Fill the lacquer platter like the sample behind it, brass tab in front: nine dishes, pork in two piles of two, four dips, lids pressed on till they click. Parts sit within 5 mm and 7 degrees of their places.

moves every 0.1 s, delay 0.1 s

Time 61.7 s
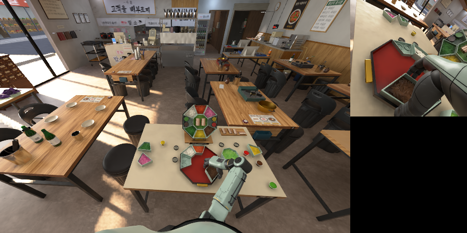C540 R564713347500600499432501573093t520500649i531612650m509612650r487548576e531668266 E538540

Rr500500503
hold
Rr500500501
R500499500
R500495500
R500490500
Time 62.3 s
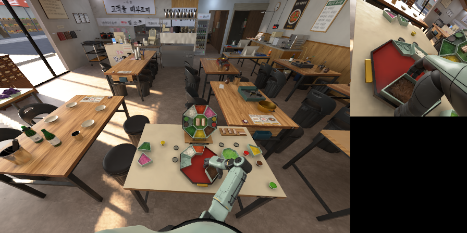C540 R564713347500600499432501573094t520500649i531612650m509612650r487548579e531668266 E538540

R500485500
R498481500t500499500i500502500m500502500
R489485502500504500500t500495500i500505500m500506500
R477492504500507501500i500505500
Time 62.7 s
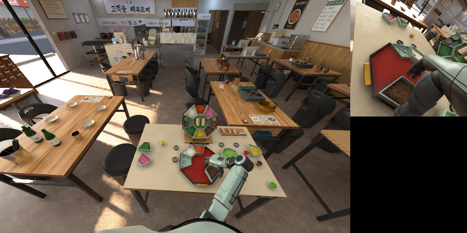C540 R564706347500600500433501574095t520499649i531613650m509613650r487548579e531668266 E538540

R463495506500511501500
R454493508500515500500
R446493508500517500500
R443493509501518500500
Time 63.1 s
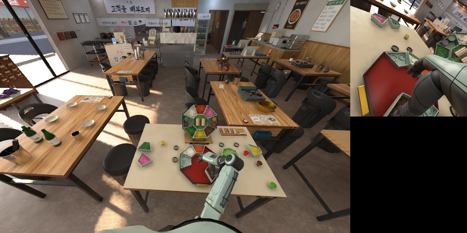C540 R547703350500600499448501585104t520495649i531617650m509618650r487548579e519672259 E538540

R443494510501518500500
R445494509500517500500
R447495509501516500500
R448496509501516501500
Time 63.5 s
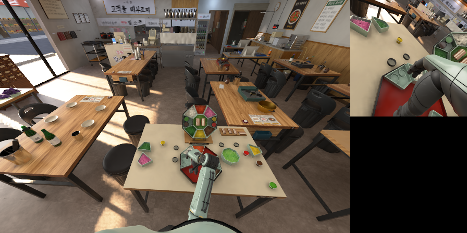C540 R519700355501600499476501597104t520495649i531617650m509618650r487548579e509675251 E538540

R449497508501516501500
R451497508501515501500
R451497509500515501500
R451498509500515501500
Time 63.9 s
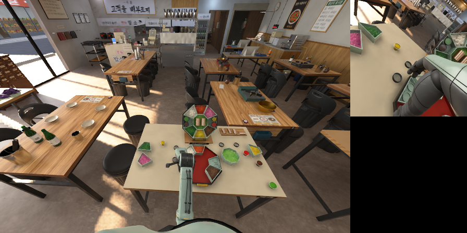C540 R500699358500600499497501600104t520495649i531617650m509618650r487548579e505675250 E538540

R450499509501515500500
R448499509500516500500
R445499509500517501500
R443500510500518501500
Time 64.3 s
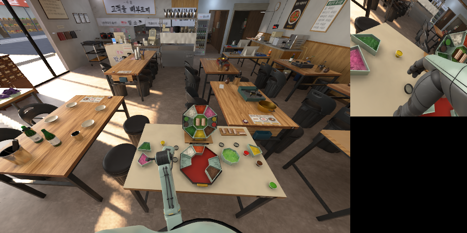C540 R477698362500600499522501598104t520495649i531617650m509618650r487548579e498673258 E538540

R441500510500518500500
R441500510500518500500
R445501509500517501500
R452502508500515501500
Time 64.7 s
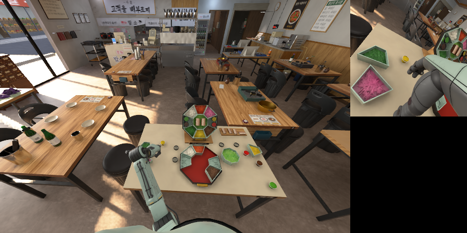C540 R451699366500600500548500588104t520495649i531617650m509618650r487548579e483667271 E538540

R463501506500512500500
R475501504500508500500
R485501503500504501500
hold
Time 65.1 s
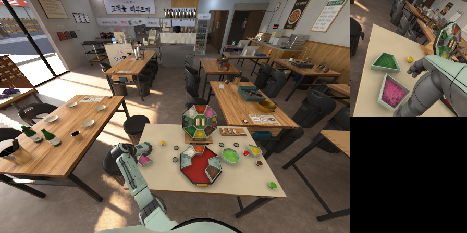C540 R436700369500600500562500579104t520495649i531617650m509618650r487548579e474662278 E538540

R499499500
hold
hold
R500506501
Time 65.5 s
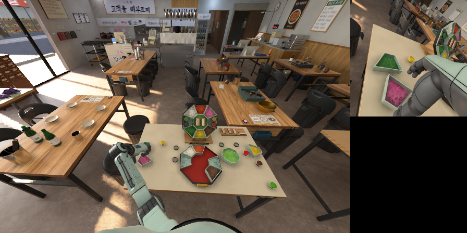C540 R436700369500600500562500579104t520495649i531617650m509618650r487548579e473662278 E538540

R499512503
R499517503
R499520503
R500522502
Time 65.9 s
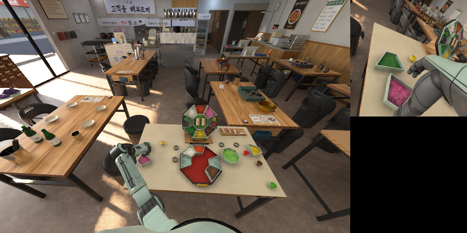C540 R435707370500600499562501579104t520495649i531617650m509618650r487548579e474662278 E538540

R500520500t500502500i500499500m500498500
R500516500t500505500i500495500m500494500
R500513500t500508500i500492500m500491500
R500509500t499510500i500490500m500489500
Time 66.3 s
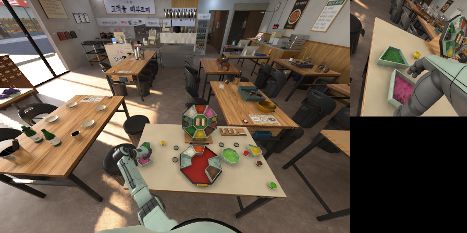C540 R435714371500600499562500579094t520500649i531613650m509612650r487548579e474662278 E538540

R500505499t499511500i500490500m500489500
R500502500t500504500i500496500m500495500
Rt500504500i500496500m500502500
Ri500499500m500499500
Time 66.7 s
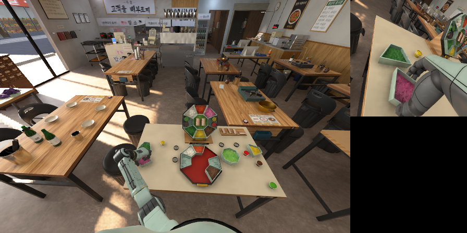C540 R435716371500600500562500579080t519507649i531605650m509606650r487548579e474662277 E538540

Rt500509500i500496500m500495500r500500498
Rt501514500i500493500m499491499r500500496
Rt501515500
Rt501516499i499492500m500491499r500500496
Ri499492500r500500497
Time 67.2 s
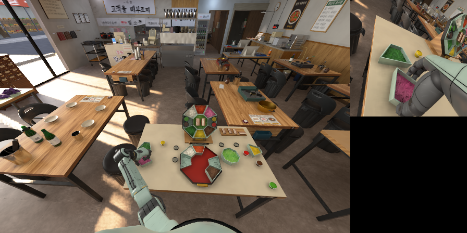C540 R435716371500600500562501579077t519508649i531604650m508604650r487548575e474662277 E538540

Rr500500497
Rr500501497
R500499500
R500495500t501516500r500501497
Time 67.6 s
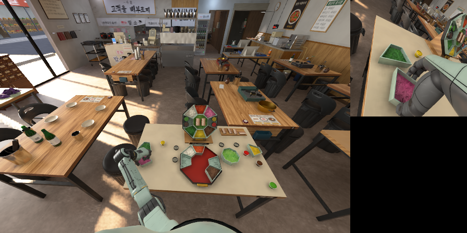C540 R435716371500600500562500579077t519508648i530604650m509603650r487549571e474662277 E538540

R500490500
R500483500r500501497
R500478500
R500473500
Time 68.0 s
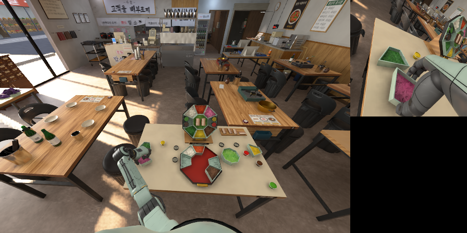C540 R435709371500600500562500579077t520508649i530604650m509603650r487550568e474662278 E538540

R502471500t500516499i500492500r500502499
R511480501500501500500
R523491502
R536496504500501499500
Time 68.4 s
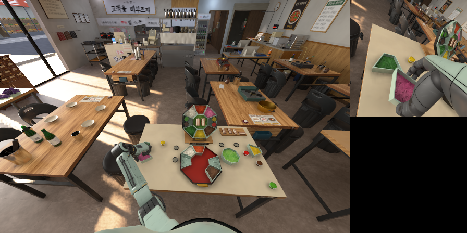C540 R441701371500600500562500578077t519508649i531604650m509603650r487552567e476663278 E538540

R546495506500502499500
R553494506500502500500
R557494506500502500500
R558495507500502500500
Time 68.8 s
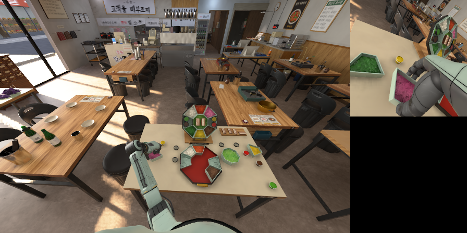C540 R463699374499600500564500577077t519508649i531604650m509603650r487552567e486666275 E538540

R558496507500502499500
R558497506500502499500
R558497506500502499500
R558497506500502499500
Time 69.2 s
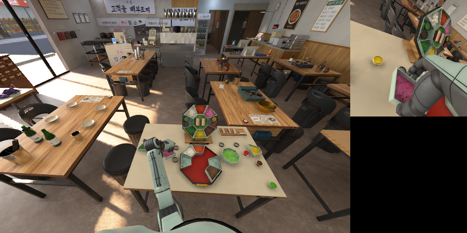C540 R492697377500600499567501575077t519508649i531604650m509603650r487552567e495668274 E538540

R558498507501502500500
R558498507501503499500
R558499506
R558500507500502499500
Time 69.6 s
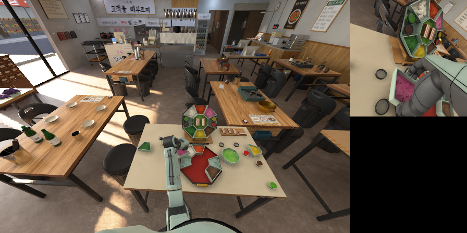C540 R517697380500600499569501573077t519508649i531604650m509603650r487552567e503669274 E538540

R558500507501502500500
R557501507501503500500
R558502506
R558502506500502499500
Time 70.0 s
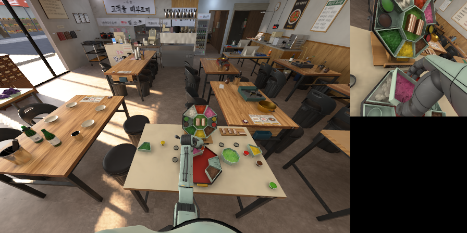C540 R540698383499600500571501571077t519508649i531604650m509603650r487552567e511667277 E538540

R556502507500502499500
R550503506501502499500
R542502505501502499500
R528502503
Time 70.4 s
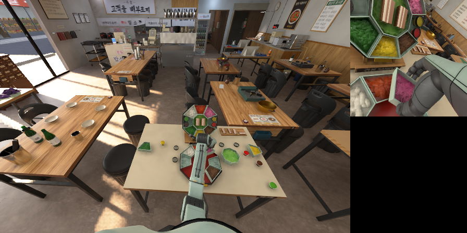C540 R562699385499600499573501569077t519508649i531604650m509603650r487552567e519665282 E538540

R517500502
R508500501t502516500i499492500
R504500501
hold
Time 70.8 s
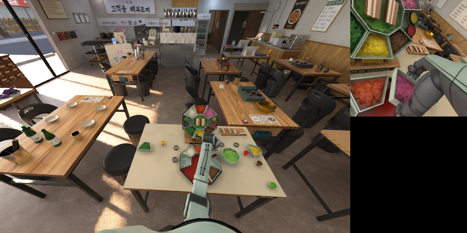C540 R567700386500600500573501568077t520508649i531604650m509603650r487552567e521664283 E538540

hold
hold
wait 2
R498504499
R497510498500501499500
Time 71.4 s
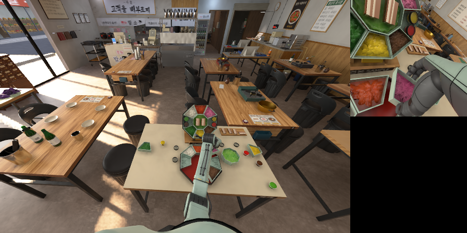C540 R567700386500600500573500568077t520508649i531604650m509603650r487552567e521664283 E538540

R498515498t500516499
R499517499
R500518500
R500516500
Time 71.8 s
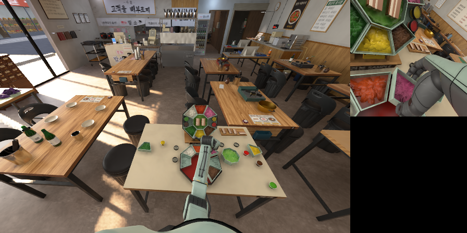C540 R567707385501600500574500568077t520508649i531604650m509603650r487552567e520665281 E538540

R500513500
R500509500
R500506500
R500504500t500512500i500494500m500494500
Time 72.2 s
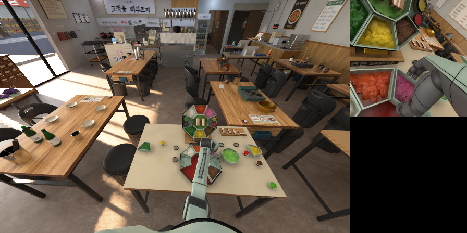C540 R567712385501600500574500568077t520508649i531604650m509603650r487552567e520665281 E538540

Rt500504500i500498500m500498500
Rt501500500i500501500m500501500
Rt500499500
Rt500499500i500501500m500501500
Rt500499500i500501500m500501500
Rt500497500i500503500m500503500
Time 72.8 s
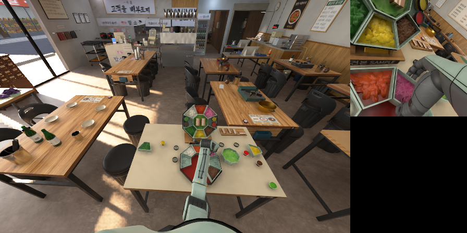C540 R567713385501600500574500568082t520505649i531606650m509606650r487552567e520665281 E538540

Rt500494500i500506500m500506500r500498503
Rt500494500i500506500m500506500r500497507
Rr500497508
Rt500499500m499502500r500498508
Rr500499506
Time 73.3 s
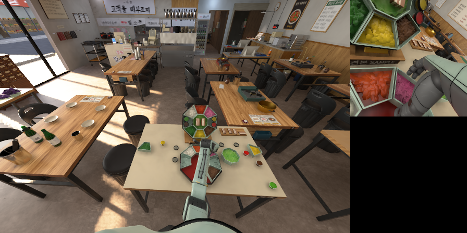C540 R567713385501600500574500568093t520500649i531612650m509612650r487549576e520665281 E538540

hold
hold
R500496500
R500491500
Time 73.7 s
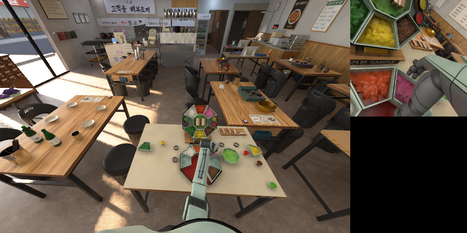C540 R567713385501600500574500568093t519500649i531612650m508612650r487548579e520665281 E538540

R500484500
R498480500t500498500i500502500m500502500
R489485501500498501500t500495500i500505500m500505500
R477492503500496501500t500495500i500505500m500505500
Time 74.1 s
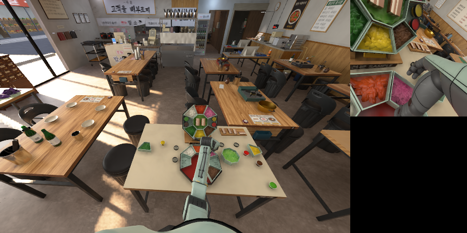C540 R565706386500600500573500569098t519498649i531614650m508614650r487548579e519665281 E538540

R464495505500494500500
R454494506500493500500
R447493507500492500500
R444493508499492500500
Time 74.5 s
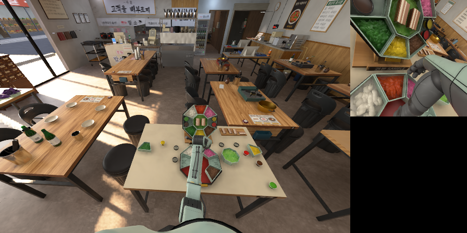C540 R543703389501600500564499577104t519495649i531617650m508617650r487548579e513666280 E538540

R442494508499491500500
R442494508500491501500
R442495508500491501500
R442495508500491501500
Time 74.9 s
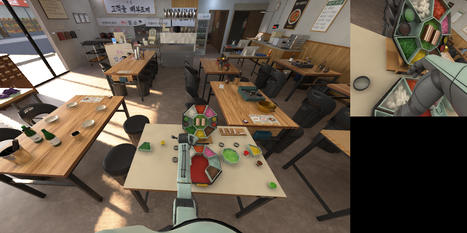C540 R520700392501600500555499584104t519495649i531617650m508617650r487548579e506666281 E538540

R442496508500491501500
R441497508500491501500
R441498508500491501500
R442498508500491500500
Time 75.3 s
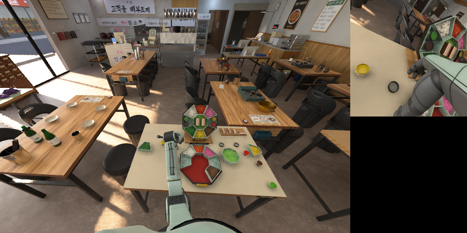C540 R494699395501600500543500590104t519495649i531617650m508617650r487548579e498664284 E538540

R442498508500491500500
R442499508500491501500
R442500508500491501500
R442500508500491501500
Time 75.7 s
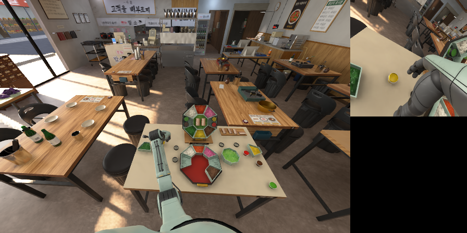C540 R468699399501600500530500595104t519495649i531617650m508617650r487548579e489660289 E538540

R442501507500491501500
R443501507500491501500
R449501507501492501500
R457501506501493501500
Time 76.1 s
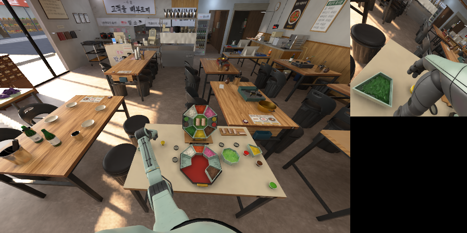C540 R444699402501600500517500598104t519495649i531617650m508617650r487548579e479654295 E538540

R469502504500495501500
R480501503500497501500
R491500501
hold
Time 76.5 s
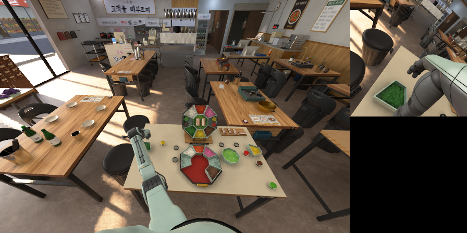C540 R434700403501600500512500599104t519495649i531617650m508617650r487548579e474651297 E538540

hold
hold
R500508500501499500500
R499516500
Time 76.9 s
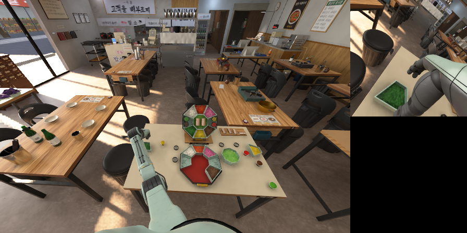C540 R434701404500600500512500599104t519495649i531617650m508617650r487548579e475651297 E538540

R499520499
R500520499500500501500
R501519500
R501518500t500502500i500498500m500498500
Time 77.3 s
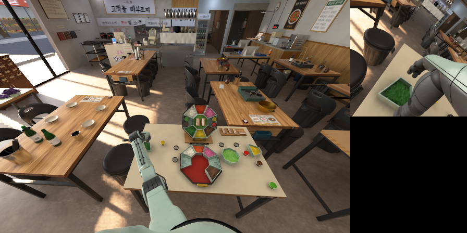C540 R433711403500600500511500599104t519495649i531617650m508617650r487548579e475651296 E538540

R500515500t500506500i500495500m500495500
R500512499t500509500i500492500m500492500
R500507500t500510500i500490500m500490500
R500504500t500510500i500490500m500489500
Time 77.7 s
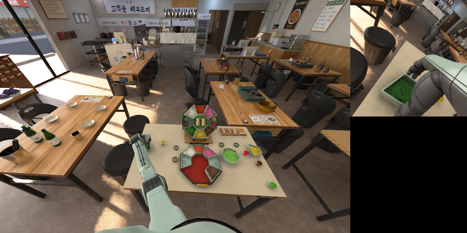C540 R433715403500600500511500599084t520505649i531607650m508608650r487548579e475651297 E538540

R500501500t500502500i500499500m500499500
Rt500507500i500497500m500497500r500500499
Rt500513500i499495500m500496499r500500496
Rt500516500i499493500m500493499
Rr500500496
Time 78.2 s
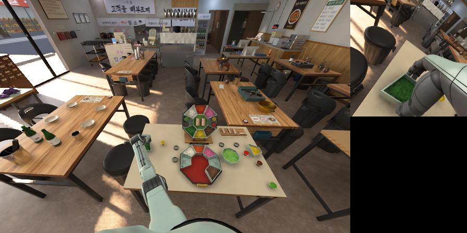C540 R433716403500600500511500599078t519509649i531605650m508605650r487548577e475651297 E538540

Rt501515499i500491500m500491499r500500497
Rr500500497
Rr500501497
Rr500501497
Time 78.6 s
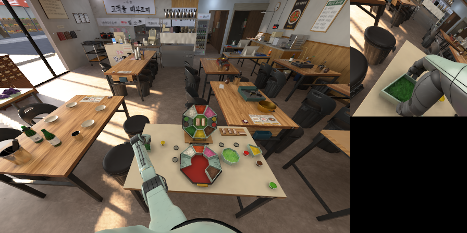C540 R433716403500600500511500599077t520509649i531604650m508605650r487548572e475651297 E538540

hold
R500496500r500501497
R500490500
R500483500
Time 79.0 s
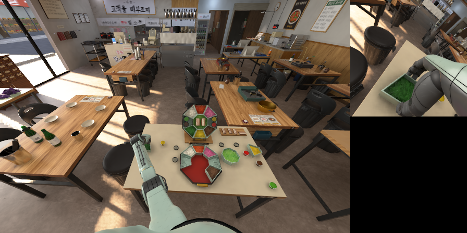C540 R433714403500600501511500599077t520509649i531604650m508604650r487550569e475651296 E538540

R501478500r500502499
R500472500
R502471499
R510480494500502500500
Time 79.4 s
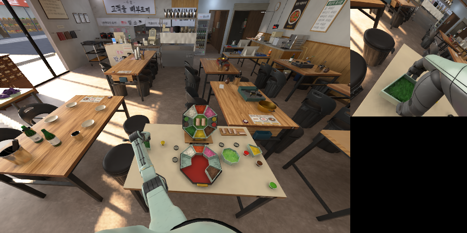C540 R434703403499600501511499599077t520509649i531604650m508604650r487552568e475652296 E538540

R520491488499504500500
R531494482499507500500
R540493477500509499500
R547494473500510499500
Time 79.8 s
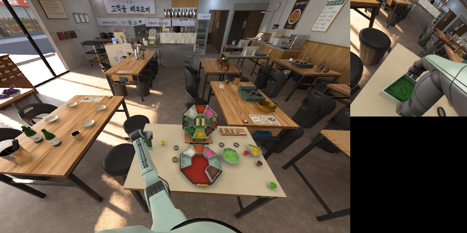C540 R446699396500600501521499598077t520509649i531604650m508604650r487552568e481659288 E538540

R550495472499511500500
R551495471499512500500
R551496471499512499500
R551498471499511499500
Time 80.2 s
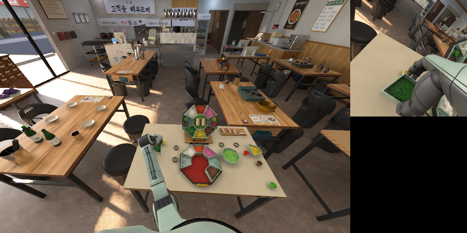C540 R468697383499600501537499593077t520509649i531604650m508604650r487552568e491667276 E538540

R552499471499512499500
R552499471499512500500
R551500471499512500500
R552502471499512499500
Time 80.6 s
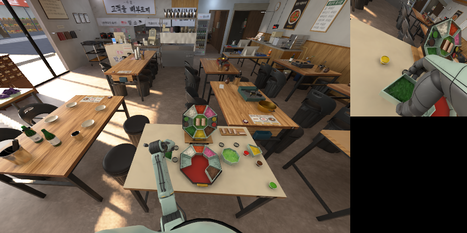C540 R491697370499600501553500585077t520509649i531604650m508604650r487552568e499672264 E538540

R552502471499511499500
R551503470499511499500
R550504471500512499500
R545504475500511499500
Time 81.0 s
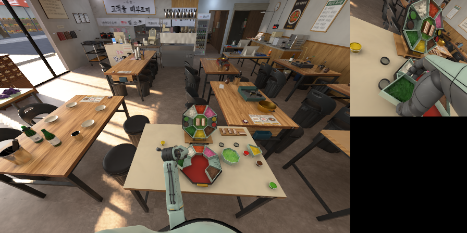C540 R510698359499600501565500576077t520509649i531604650m508604650r487552568e504674252 E538540

R538504479499508499500
R526504485499506499500
R516502491500504499500
R509501496500502499500
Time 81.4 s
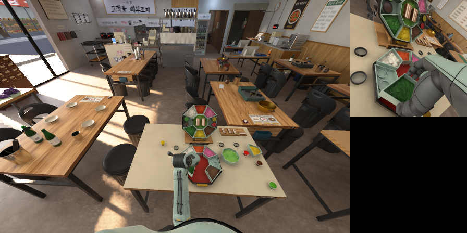C540 R524700351499600501573500568077t520509649i531604650m508604650r487552568e505675246 E538540

R504500498
R502500499
hold
hold
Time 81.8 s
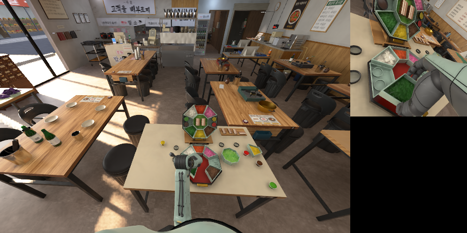C540 R526700350500600501574500567077t520509649i531604650m508604650r487552568e506675246 E538540

hold
hold
R499504499499501500500
R499510498
R499514498
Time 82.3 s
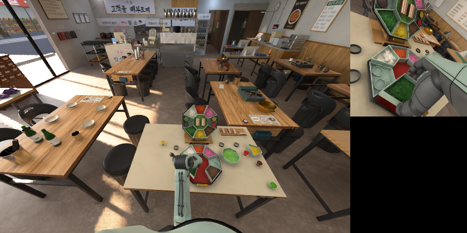C540 R526702349500600500575500567077t520509649i531604650m508604650r487552568e506675245 E538540

R500516499
R500517499
R500516500
R500513500
